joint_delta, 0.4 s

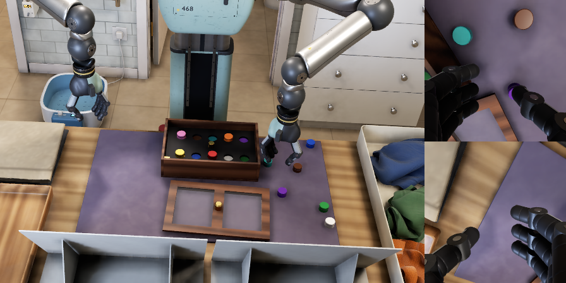R joints 119 69 -122 129 -80 5 28, 396 -338 184, 0 0 -100, -50 87 0, 35, tips 0 -27 145, 23 26 147, 0 26 147, -23 25 147. L joints 103 44 -121 112 -67 2 34, 473 238 107, -1 0 -100, 52 85 -1, 37, tips 0 28 145, 23 -26 147, 0 -26 147, -23 -26 146. Torso joints 768. Base. Camera 1822 -46 1314, -76 4 -65, 1 100 6

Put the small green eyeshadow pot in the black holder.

Ri500500500m500500500r500500500 L477507459306544555175499t500500500i500500500m500500500r500500500 B500500500
